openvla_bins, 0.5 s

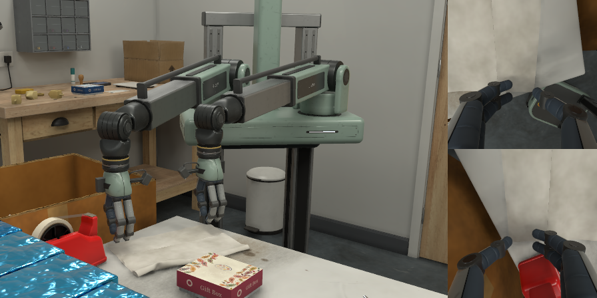R -242 189 1213, -2 97 22, 54 20 -82, 32, tips 0 -25 145, 12 24 146, -12 24 146. L -39 162 1337, -2 97 22, -50 -20 84, 32, tips 0 25 145, 12 -24 146, -12 -24 147. Camera 1259, 2 -97 -23

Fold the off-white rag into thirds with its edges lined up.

128 128 128 128 128 128 65 128 128 128 128 128 128 128 128 128 128 128 127 128 126 127 65 128 128 128 128 128 128 128 128 128
